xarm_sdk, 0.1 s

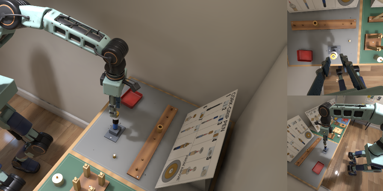R 616 109 182, 2 1 -100, 6 -100 0, 39. Base. Camera 828 -483 963, -12 66 -74, 95 29 11
arm.set_servo_cartesian([615.9, 108.5, 182.5, -179.8, -1.2, 3.4])
arm.set_gripper_position(241)
base.move(0.0, 0.0, 0.0)

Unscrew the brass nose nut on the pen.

arm.set_servo_cartesian([614.4, 114.4, 181.4, -179.5, -0.1, 3.0])
base.move(0.1, 0.0, 0.0)
